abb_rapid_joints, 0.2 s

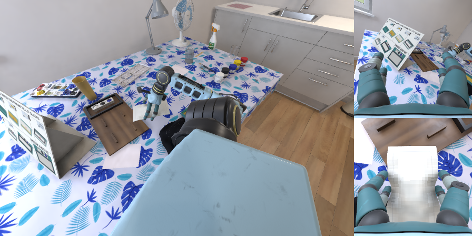R joints -29 48 37 121 74 -82 59, 392 -397 88, 40 29 -87, 58 -81 0, 99, tips 19 -57 132, 19 59 131, -19 57 131, -19 -56 131. L joints 12 100 -39 131 43 28 140, 441 183 237, 58 -81 -7, -76 -57 32, 112, tips 19 66 131, 19 -66 131, -19 -66 131, -19 66 131. Torso joints 623. Base. Head -67 52. Camera 81 -69 566, 24 -56 -79, -92 -40 0
T_ROB_R: MoveAbsJ [-29.5,48.2,36.9,121.4,74.5,-81.9,58.7], vmax, fine, tool0;
T_ROB_R: g_MoveTo 99.4;
T_ROB_R: Set_thumb [18.6,-57.0,131.5];
T_ROB_R: Set_index [18.6,58.5,131.5];
T_ROB_R: Set_middle [-18.6,56.6,131.0];
T_ROB_R: Set_ring [-18.6,-56.5,131.0];
T_ROB_L: MoveAbsJ [11.5,99.9,-39.0,130.6,43.1,27.5,140.3], vmax, fine, tool0;
T_ROB_L: g_MoveTo 111.7;
T_ROB_L: Set_thumb [18.6,66.1,131.0];
T_ROB_L: Set_index [18.6,-66.2,131.0];
T_ROB_L: Set_middle [-18.6,-66.2,131.0];
T_ROB_L: Set_ring [-18.6,66.2,131.0];
Set_torso [623.5];
Set_base [0.0,0.0,0.0];
Set_head [-66.6,52.3];

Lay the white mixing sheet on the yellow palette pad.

T_ROB_R: MoveAbsJ [-39.0,37.2,50.5,126.6,71.2,-84.8,60.8], vmax, fine, tool0;
T_ROB_R: g_MoveTo 99.1;
T_ROB_R: Set_thumb [18.6,-56.9,131.5];
T_ROB_R: Set_index [18.6,57.8,131.1];
T_ROB_R: Set_middle [-18.6,55.9,131.6];
T_ROB_R: Set_ring [-18.6,-55.2,131.6];
T_ROB_L: MoveAbsJ [11.5,99.9,-39.0,130.6,43.1,27.4,140.3], vmax, fine, tool0;
Set_base [0.0,-0.1,0.0];
Set_head [-66.5,52.3];
